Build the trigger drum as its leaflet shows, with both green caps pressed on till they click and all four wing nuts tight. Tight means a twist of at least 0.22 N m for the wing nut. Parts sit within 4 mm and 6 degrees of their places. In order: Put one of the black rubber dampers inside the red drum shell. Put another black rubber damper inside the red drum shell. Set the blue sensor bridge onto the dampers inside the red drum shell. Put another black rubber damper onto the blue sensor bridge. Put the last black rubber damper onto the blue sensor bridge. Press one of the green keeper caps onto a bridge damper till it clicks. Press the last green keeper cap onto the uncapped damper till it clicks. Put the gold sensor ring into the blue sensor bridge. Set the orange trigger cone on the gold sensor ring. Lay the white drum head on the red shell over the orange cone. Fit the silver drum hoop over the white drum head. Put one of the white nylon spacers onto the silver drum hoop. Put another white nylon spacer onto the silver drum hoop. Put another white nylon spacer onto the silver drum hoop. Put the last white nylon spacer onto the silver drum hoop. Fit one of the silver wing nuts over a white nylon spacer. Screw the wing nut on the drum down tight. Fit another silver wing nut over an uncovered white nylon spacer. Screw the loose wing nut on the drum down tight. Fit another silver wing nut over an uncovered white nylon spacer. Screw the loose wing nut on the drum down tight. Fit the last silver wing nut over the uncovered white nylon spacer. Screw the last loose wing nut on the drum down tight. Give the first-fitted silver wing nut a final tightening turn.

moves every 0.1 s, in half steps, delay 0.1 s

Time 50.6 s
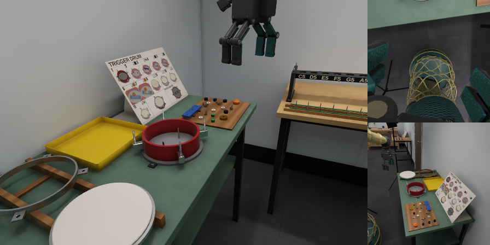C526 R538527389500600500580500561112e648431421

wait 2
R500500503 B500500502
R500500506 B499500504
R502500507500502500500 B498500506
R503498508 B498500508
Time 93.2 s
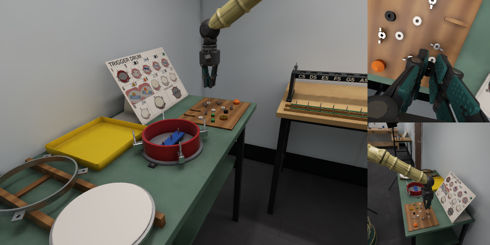C526 R525575503500600500412500547014e612458444

R454498401
R452498400
R452500400
R451500401
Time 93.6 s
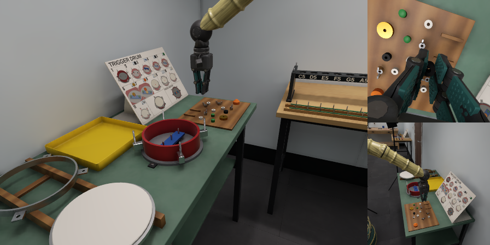C526 R514575482500600500412500548014e605453433

R454500401
R454500401
R454500401
R452500400e465496440
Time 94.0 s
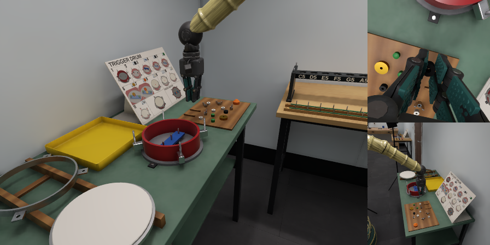C526 R504575460500600500412500548014e597451421

R452500403
R452498400
R454498401
R452500403
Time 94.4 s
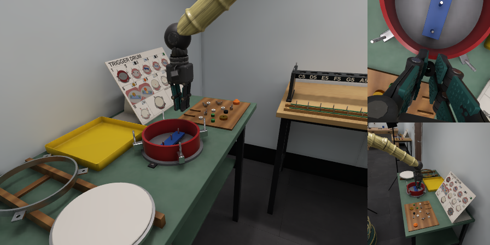C526 R493575439500600500412500547014e590450408

R452502403
R452506403
R457518409e464516444
R462534422
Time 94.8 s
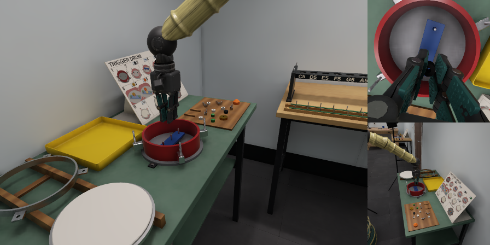C526 R482576417500600500412500547014e583452396

R475546452
R489550480
R500536494
R501520498
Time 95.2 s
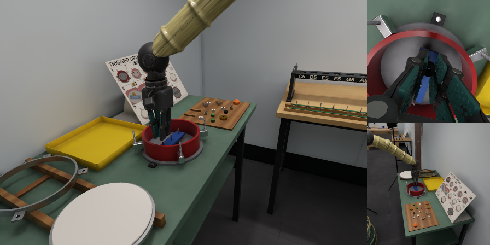C526 R478586409500600500412500548014e575458390

hold
hold
hold
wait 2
R501504498
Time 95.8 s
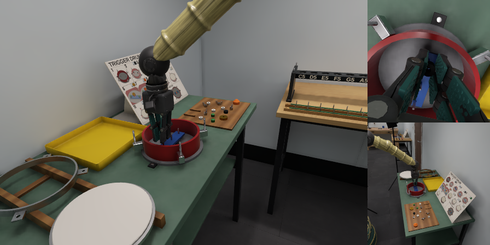C526 R478587408500600500412500547014e575459390

R503510500
R503518500
R500520500
R498514499
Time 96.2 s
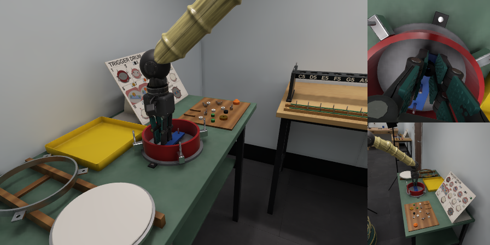C526 R478590408500600500412500547014e574459390

hold
hold
hold
R500508500
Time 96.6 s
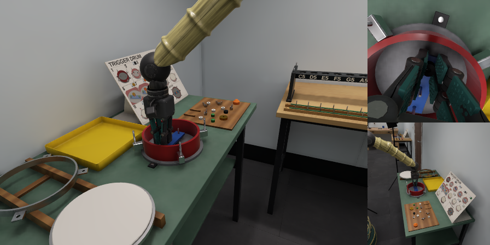C526 R478591408500600500412500547014e573460391

R500518500
R500518500
R500510500500500500511
R500504500
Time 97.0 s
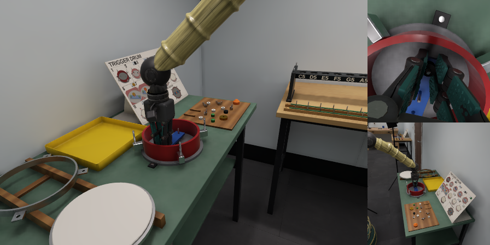C526 R478594408500600500412500547015e572462391

hold
hold
hold
hold
R501482498
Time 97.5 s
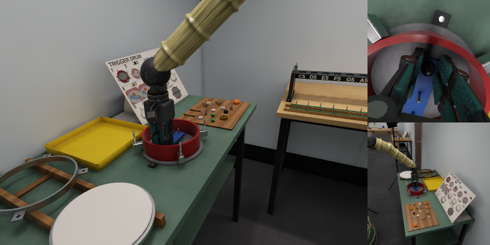C526 R478594408500600500412500547026e572462391

R502462501
R506434505500502500500
R512420513500506500500
R532428536500512500500
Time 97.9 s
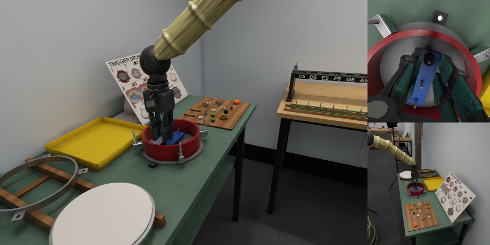C526 R479584409500600500413500548026e575458391

R551450560500516500500e545458515
R562474575498516499500e541466526
R564490579498516499500
R567498582501516498500
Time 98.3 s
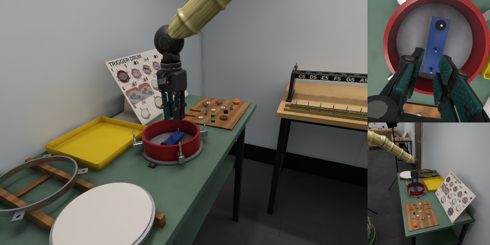C526 R490575422499600500419500558026e585449394

R567500582501514498500
R566500579501514498500
R567498582500516500500
R566498579500516500500
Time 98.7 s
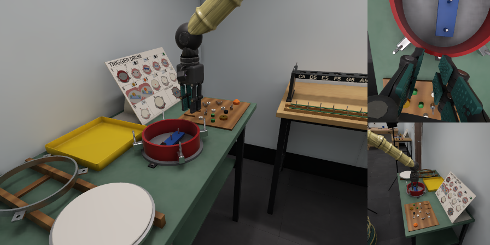C526 R504575440500600500426500567026e593445403

R566500579501516498500e533490529
R566500579501516498500e532492528
R566500579500516500500e533492532
R567498582500516500500e534492535
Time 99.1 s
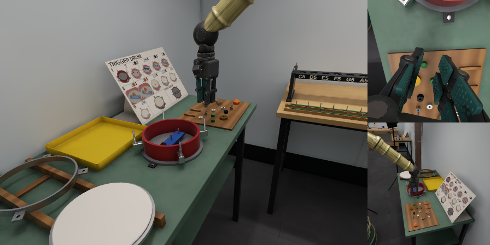C526 R519575458500600500435500576026e602442411

R565500581501516498500
R565506578501514498500
R563516574501514498500
R554534566500510500500
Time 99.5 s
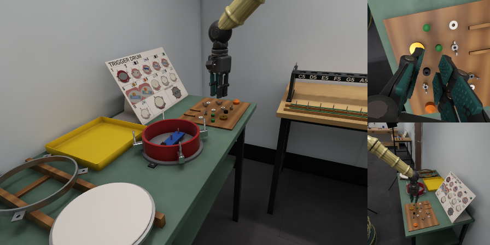C526 R534576475500600500444500583026e609441419

R539552550500506500500
R522556527
R508546509
R503530500
